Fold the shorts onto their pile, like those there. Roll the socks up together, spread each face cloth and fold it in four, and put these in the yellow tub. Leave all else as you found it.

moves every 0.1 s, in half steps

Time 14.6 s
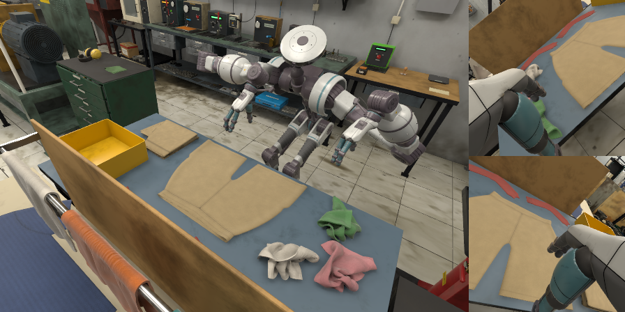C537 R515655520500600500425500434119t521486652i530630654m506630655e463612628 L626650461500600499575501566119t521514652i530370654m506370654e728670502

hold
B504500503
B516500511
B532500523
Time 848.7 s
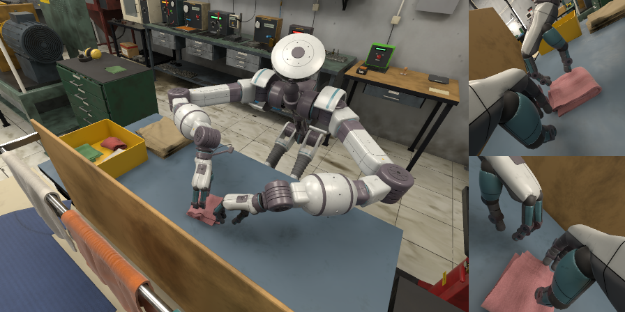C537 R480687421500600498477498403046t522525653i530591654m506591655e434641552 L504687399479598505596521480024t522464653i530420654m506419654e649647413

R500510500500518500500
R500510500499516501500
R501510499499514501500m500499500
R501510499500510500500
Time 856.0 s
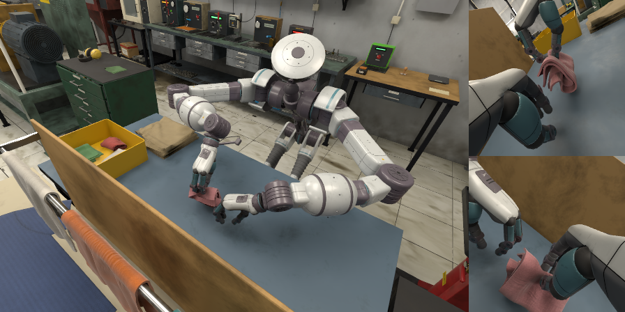C537 R479674424492599485459483410006t521547652i530573654m506573655e432637555 L504687399479598505596521480024t522464653i530420654m506419654e649647413

hold
hold
hold
hold
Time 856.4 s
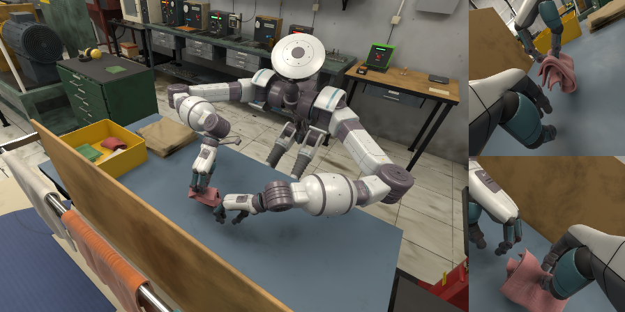C537 R479674424493599485459483410006t521547652i530573654m506573655e432637555 L504687399479598505596521480024t522464653i530420654m506419654e649647413

hold
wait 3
R487488507
R473472516500502500500
R455454526499504499500e489476537
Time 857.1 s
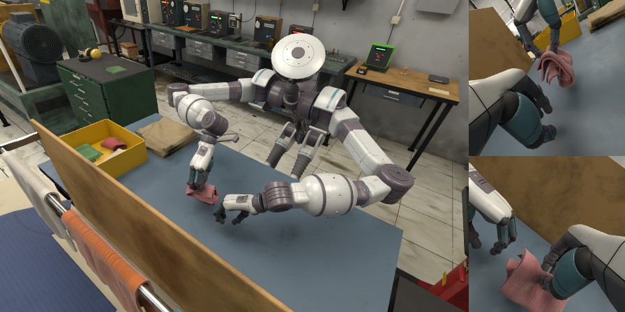C537 R475670426492599485459483410006t521547652i530573654m506573655e432636557 L504688399479598505596521480024t522464653i530420654m506419654e649647413

R447444532499506499500e488470544
R434436539500506500500e485472555
R428436542500506500500e486474557
R421438543500506500500e488478558
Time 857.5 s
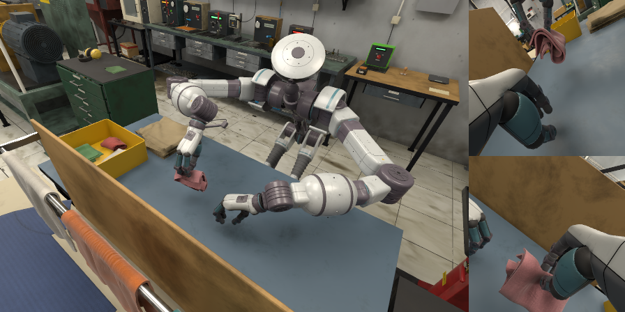C537 R464660432492599485456483412006t521547652i530573654m506573655e429630567 L504688399479598505596521480024t522464653i530420654m506419654e649647413

R418442543500506500500e489478559
R417452545500506500500i499482493e492482557
R417458545500506500500e492488559
R414470545500506500500e493496555
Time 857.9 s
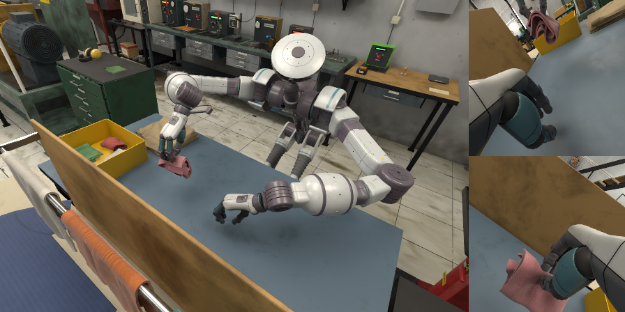C537 R448650441492599485452483414006t520547652i530573654m506573655e427627579 L504687399479598505596521480024t522464653i530420654m506419654e649647413

R411478545500506500500i499482493e495498554
R407484546501508501500e495500559
R404484549499508501500e498498557
R399486552499506501500
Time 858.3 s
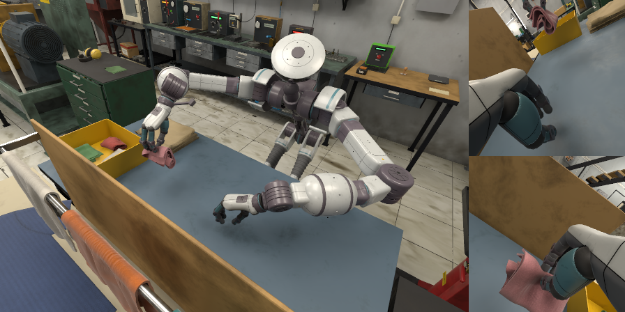C537 R429646450491599486448483416006t520547652i530573654m506573655e426627591 L504688399479598505596521480024t522464653i530420654m506419654e649647413

R394488553500506500500
R393492552500506500500
R394492550500508500500e502500547
R393492549
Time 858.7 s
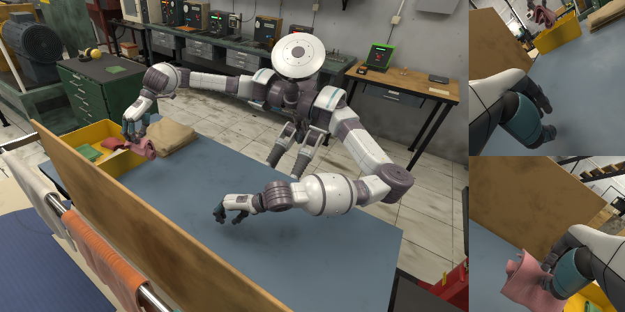C537 R405643462491599486444483419006t520547652i530573654m506573655e426628601 L504688399479598505596521480024t522464653i530420654m506419654e649647413

R393490549499506501500
R396496546
R399496543500504503500
R404496538500504503500e502496516
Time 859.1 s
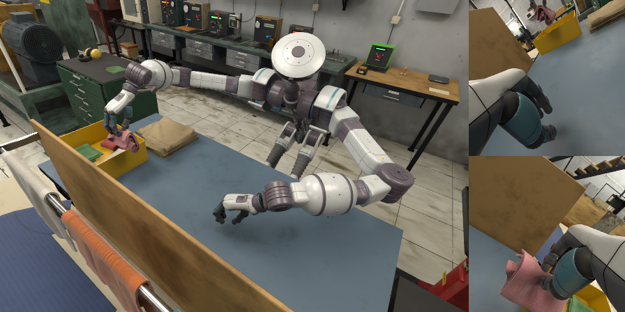C537 R387642470490599486443483420006t519547652i530573654m506573655e427629607 L504688399479598505596521480024t522464653i530420654m506419654e649646413

R408502536
R406510536
R404526538
R403540533
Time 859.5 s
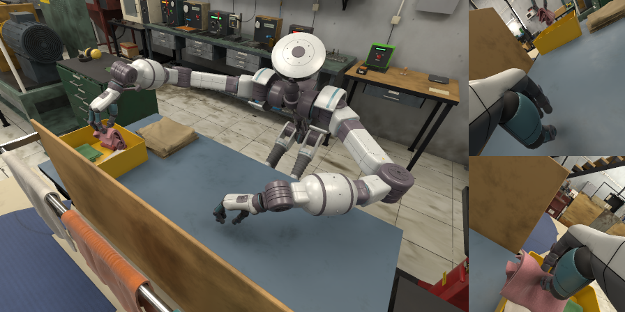C537 R366645478490599487442483420006t519547652i530573654m506573655e427630608 L504687399479598505596521480024t522464653i530420654m506419654e649646413

R410552529e500512503
R422556519
R441558512
R462558499
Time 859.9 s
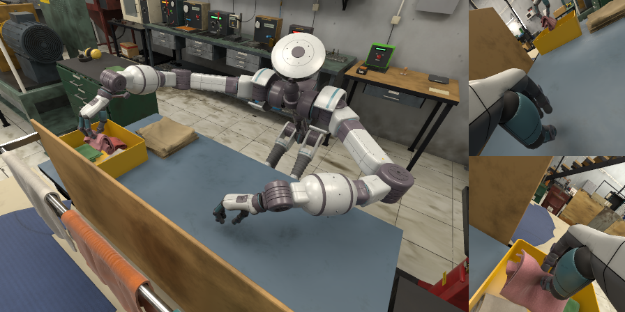C537 R352655482490599487442483420006t519547652i530573654m506573655e426633607 L504687399479598505596521480024t522464653i530420654m506419654e649647413

R479562493
R490564487
R493570487
R491570489499500501500e501520501
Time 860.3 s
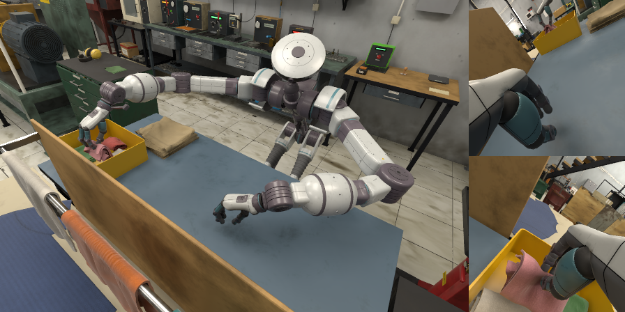C537 R349669480490599487442483420006t519547652i530573654m506573655e426638606 L504687399479598505596521480024t522464653i530420654m506419654e649647413

R491568489497500503500e500518500
R491560489e500518497
R491552486e500518489
R490540485497502500500e498514484
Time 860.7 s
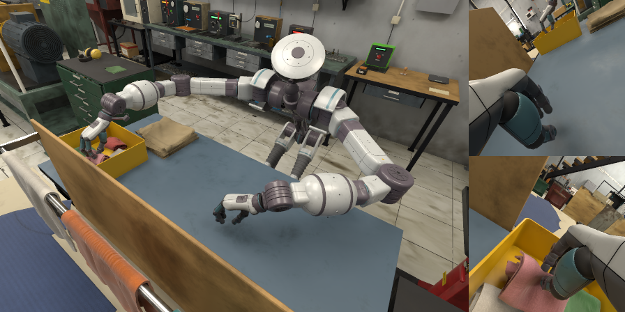C537 R347682477489598486442482421006t519547652i530573654m506574655e426641605 L504687399479598505596521480024t522464653i530420654m506419654e649647413

R486532480
R483526480497500503500
R481522476
R483518475
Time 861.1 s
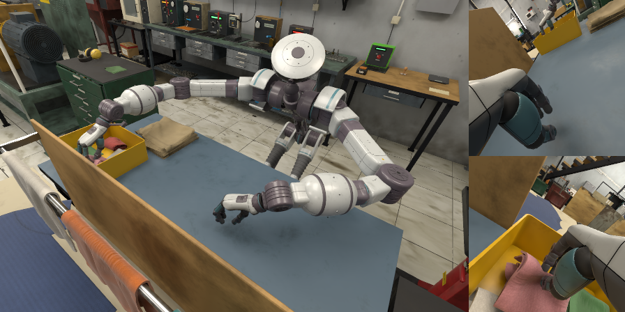C537 R343687473488598484442480421006t519547652i530573654m506574655e426644600 L504687399479598505596521480024t522464653i530420654m506419654e649647413

R481516473497502503500
R481516473
R481516476
R484512479497500503500
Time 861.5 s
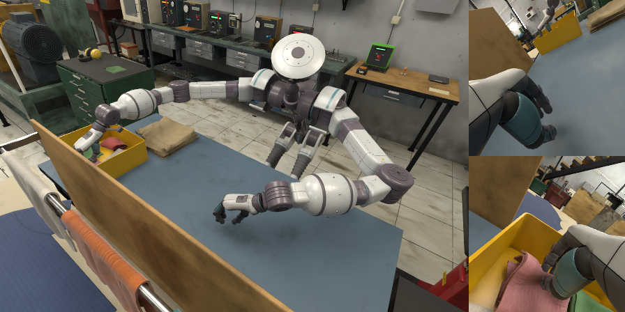C537 R340690467487598483442479421006t519547652i530573654m506574655e426646592 L504687399479598505596521480024t522464653i530420654m506419654e649647413

R489512486
R494514494499500501500
R500516497
R501518504501500499500
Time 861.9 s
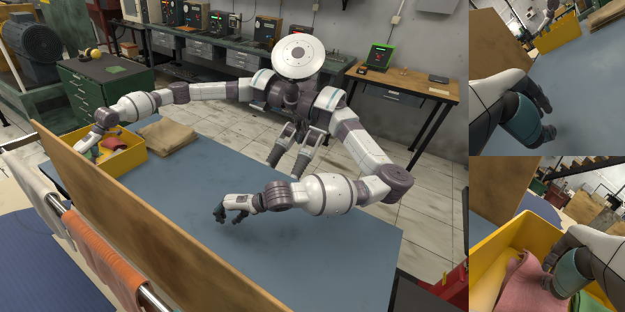C537 R339693466487598483442478421006t519547652i530573654m506574655e426647590 L504687399479598505596521480024t522464653i530420654m506419654e649647413

R503518506
R504518507503500497500
R506516508
R504512507
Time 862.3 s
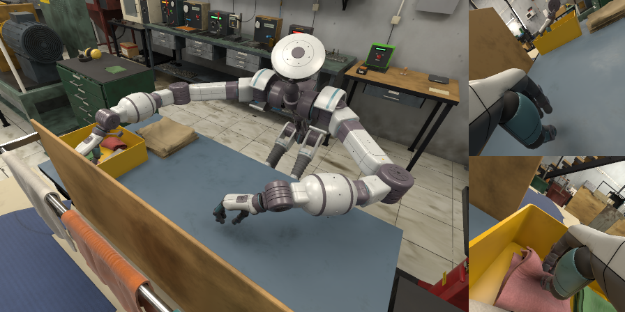C537 R340696467488598484442480421006t519547652i530573654m506574655e426648591 L504687399479598505596521480024t522464653i530420654m506419654e649647413

R504510507501500499500
hold
R501508501
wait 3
Rt504519494i499486495m500491497
Rt504514496i500489496m500493497
R500508500504500499500t504513496i500490496m500494497
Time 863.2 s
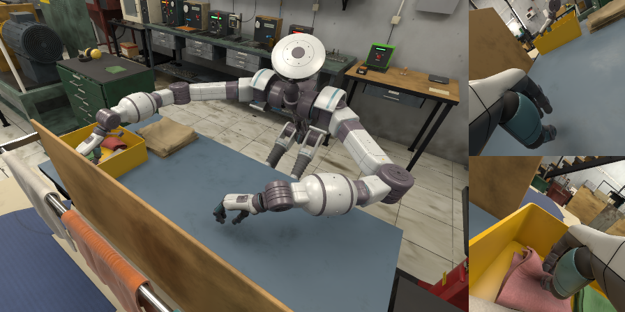C537 R340696468488598484442480421006t519547652i530573654m506573655e426648592 L504687399479598505596521480024t522464653i530420654m506419654e649647413

R497508497506500497500t503506498i500494498m500496498e501490487
R497506494507500496500t502497501i499500500m500501500
R496506493506500494500t502495501i500502500m500502500
R497508494504500496500t502494501i500503500m500503500
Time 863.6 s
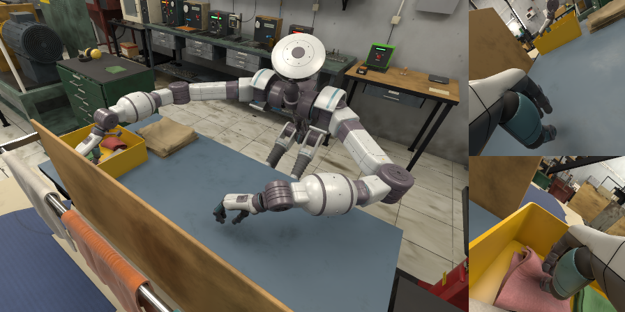C537 R340696468490599487442484420010t519544653i530574655m506574655e426647588 L504687399479598505596521480024t522464653i530420654m506419654e649647413

R496508496503500497500t503493501i500503500m500503500
R497508494503500500500t503493501i500503500m500503500
R497508494t503492501i500504500m500504500
R496508496t502492501m500504500
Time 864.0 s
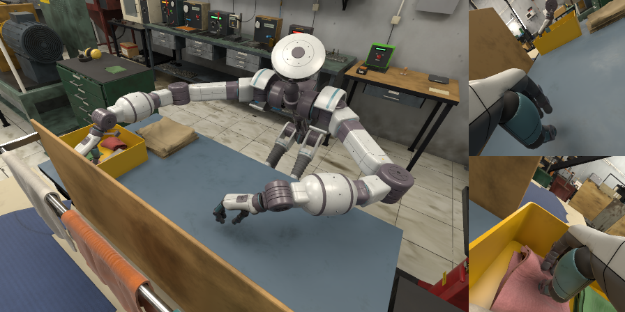C537 R339696467492599489442486420019t521539653i530578655m506578655e426646585 L504687399479598505596521480024t522464653i530420654m506419654e649647413

R496508496t502492501i500504500m500505500
Rt502492501m500504500
Ri500503500m500503500
hold
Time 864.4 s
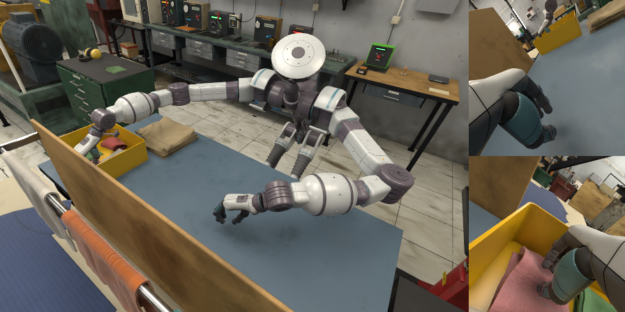C537 R339696466492599489442487420028t522535653i530583654m506583654e426646584 L504687399479598505596521480024t522464653i530420654m506419654e649647413

R500504500t501497500m500502500
R500500500t500503500i500497500m500499500
R500494500t500508499i500495499m500497500
R500488500t500512497i500492498m500496499
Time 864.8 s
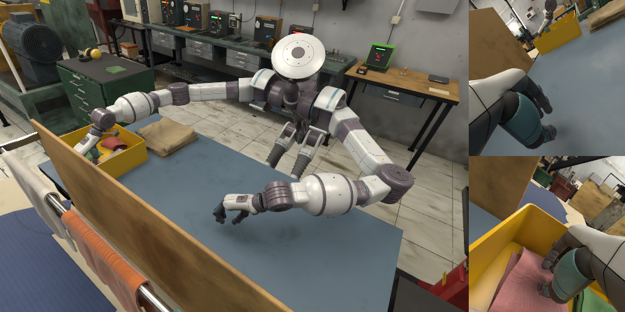C537 R339695466492599490441487420021t522539652i530580654m506582654e426646584 L504687399479598505596521480024t522464653i530420654m506419654e649647413

R500480500501500499500t500508498i500495499m500497499
R501474501t500502500i500499500
R503470500503500497500t500497501i500502501
R503470503t500496501m500500501
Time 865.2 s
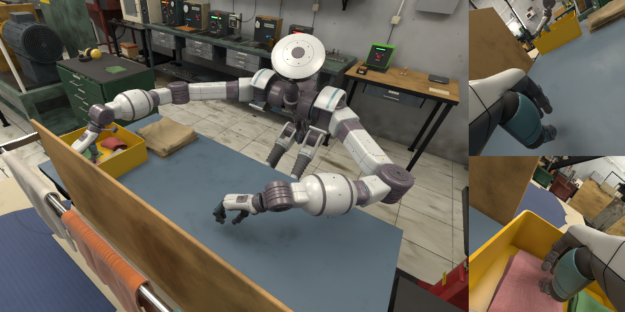C537 R339691467493599491441488420015t522543651i530577653m506580653e426644584 L504687399479598505596521480024t522464653i530420654m506419654e649647413

R504466504503500497500t500494501i500503501m500502501
R506464508t500492502i500505501m500503501
R510460513503500497500t500492501
R513456518506500497500i500503500m500502500
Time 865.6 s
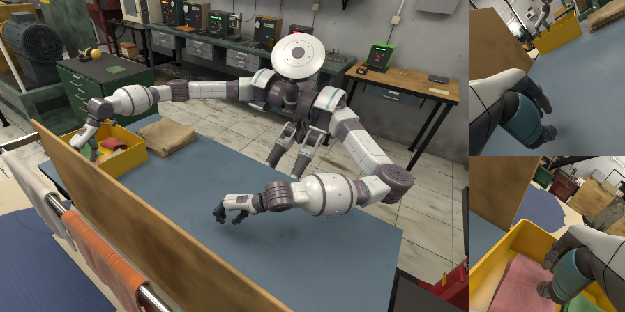C537 R340684468494600492441490420027t522535653i530582655m506582654e426641585 L504687399479598505596521480024t522464653i530420654m506419654e649647413

R516450521507500496500e500468517
R516452521i500501500m500501500
R517456520504500496500t500499500i500501500
R513466518504500496500
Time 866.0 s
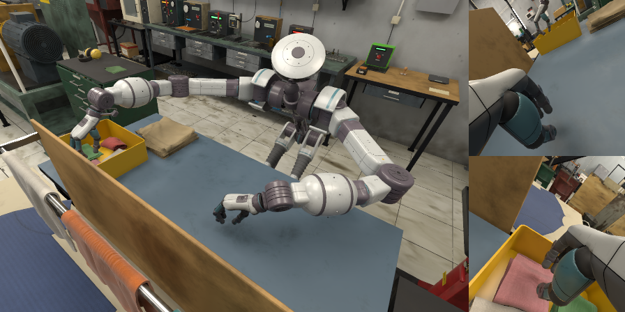C537 R344674473497600496441495420031t522532653i530584655m506584654e426636588 L504687399479598505596521480024t522464653i530420654m506419654e649647413

R510472513
R506486508503500497500
hold
hold
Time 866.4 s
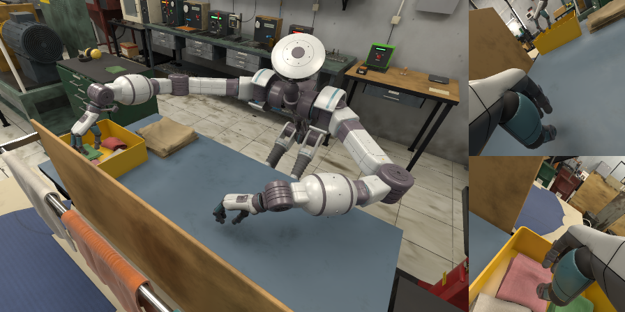C537 R345671474498600498441497420032t522532653i530584654m506584654e426635589 L504687399479598505596521480024t522464653i530420654m506419654e649647413

hold
hold
R503492508t500499500i500501500m500501500
R506484520501500499500t500498500i500502500m500502500
